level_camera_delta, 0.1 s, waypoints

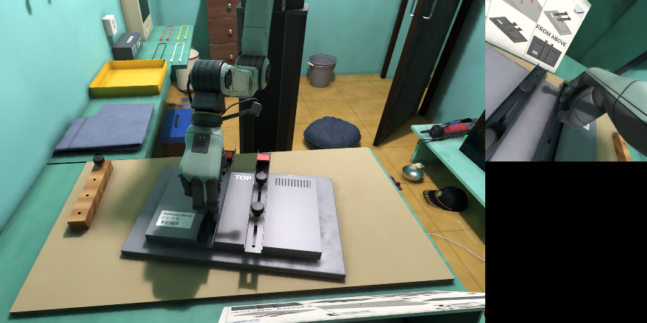R -71 489 477, 0 100 0, -19 0 -98, 17, tips 19 38 148, 31 75 149, 7 74 149, -13 50 70. Base. Camera 595, -1 62 78, 100 1 0

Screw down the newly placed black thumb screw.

R500499499500550500486t502517495i499492498m500494498r500501497 B500500499
